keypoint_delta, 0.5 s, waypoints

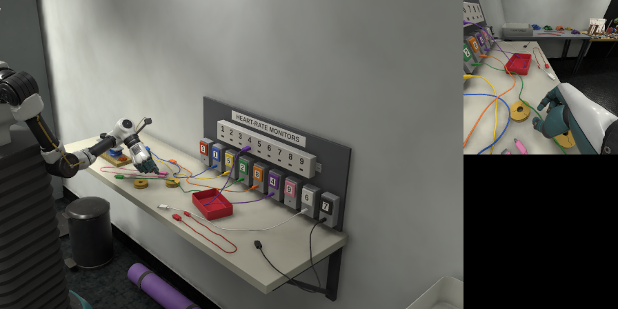R -303 905 1867, 52 84 11, 22 0 -98, 6, tips 15 31 123, 16 62 124, 6 43 73, -10 40 65, -22 39 59. Base. Camera 1829, 0 41 91, 100 -1 0

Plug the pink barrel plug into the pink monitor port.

R504535561498501504500501495t500497501i499503501m500500501r500500501l501500500 B500500500
